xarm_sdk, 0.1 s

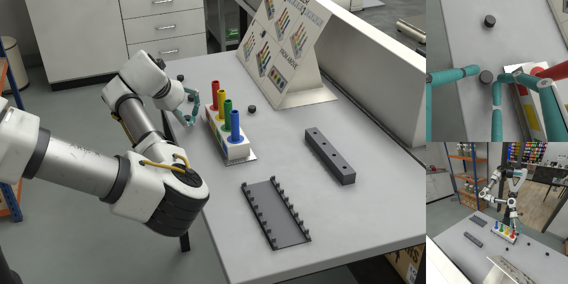R 621 81 27, 58 31 -75, 48 -88 0, 22, tips 0 -38 200, 6 4 200, -6 3 200. Base. Camera 41 -855 679, 47 68 -56, 80 -60 -6
arm.set_servo_cartesian([621.5, 81.4, 27.5, 180.0, -41.4, 28.4])
arm.set_gripper_position(105)
arm.move_thumb(0.0, -37.8, 199.8)
arm.move_index(6.0, 3.5, 199.6)
arm.move_middle(-6.0, 3.3, 199.7)
base.move(0.0, 0.0, 0.0)

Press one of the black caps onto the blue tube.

arm.set_servo_cartesian([619.2, 83.5, 15.4, 180.0, -41.4, 28.3])
arm.set_gripper_position(101)
arm.move_thumb(0.0, -37.7, 199.7)
arm.move_index(5.9, 3.6, 199.9)
arm.move_middle(-5.3, 3.4, 199.6)
